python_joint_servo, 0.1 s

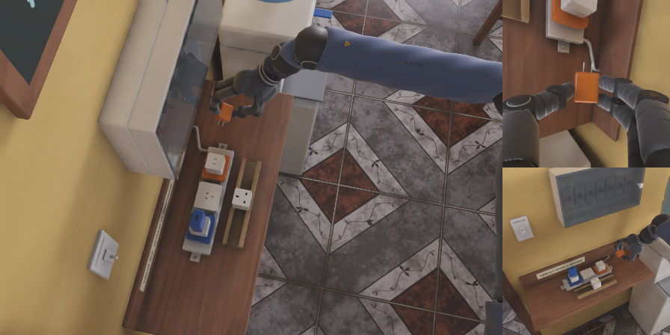R joints 111 61 -115 89 -49 18 94, 920 -446 980, 40 40 -82, 73 41 55, 30, tips 0 -26 175, 15 26 178, -15 26 178. Torso joints 617. Base. Camera 463 3 2210, 23 -27 -93, -78 -63 -1
arm.servo_j([1.937, 1.062, -2.001, 1.558, -0.860, 0.323, 1.634])
arm.gripper.move(0.030)
arm.move_thumb(0.000, -0.026, 0.175)
arm.move_index(0.015, 0.026, 0.178)
arm.move_middle(-0.015, 0.026, 0.178)
torso.move(0.617)
base.move(0.000, 0.000, 0.000)

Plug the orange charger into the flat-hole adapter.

arm.servo_j([1.962, 1.136, -2.027, 1.708, -0.716, 0.213, 1.400])
arm.gripper.move(0.015)
arm.move_thumb(0.000, 0.000, 0.164)
arm.move_index(0.015, 0.004, 0.170)
arm.move_middle(-0.015, 0.005, 0.170)
base.move(0.000, 0.000, -0.001)
